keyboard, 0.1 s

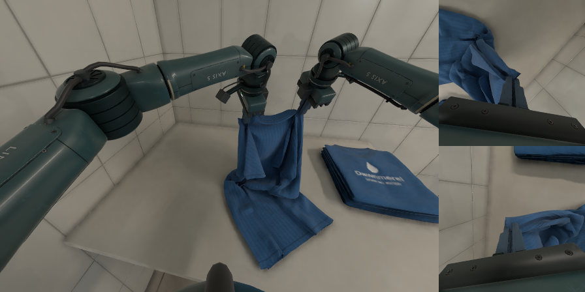R 294 222 527, 7 89 44, 23 42 -88, 4. L 87 227 470, 3 90 42, -22 -41 89, 3. Base. Head 0 36. Camera 1301, 0 58 81, 100 0 0

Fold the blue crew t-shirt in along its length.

B 19 7 2.2
